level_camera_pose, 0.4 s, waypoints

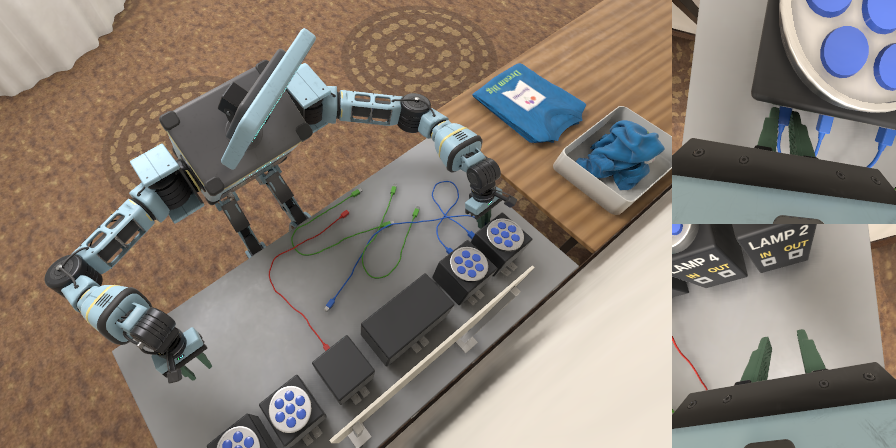R -395 1073 166, 21 94 -26, -79 1 -61, 36. L 423 1178 624, 21 94 -28, -80 0 -61, 15. Base. Camera 1233, -4 88 47, 100 4 0
R401768292521594474421501439036 L606795406521594472420500439015 B500500500

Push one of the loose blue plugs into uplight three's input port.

L606795406522594472420501440036 B500501501
